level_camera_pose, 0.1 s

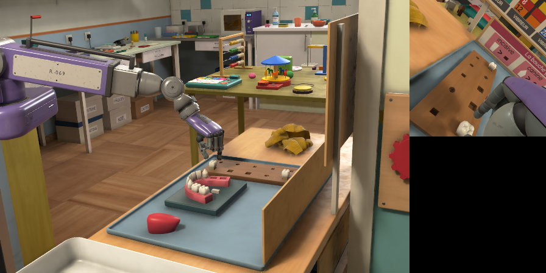R 0 478 1344, 0 100 0, 90 0 -44, 11, tips 15 26 122, 15 69 123, 6 36 87, -8 31 78, -18 32 70. Base. Camera 539, -1 30 95, 100 5 0
R500619586500600500590500456011t500500500i500500500m500500500r500500500l500500500 B500500500

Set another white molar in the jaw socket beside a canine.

R500624586500600500590500456003t500506499i501494499r500500499l500500501
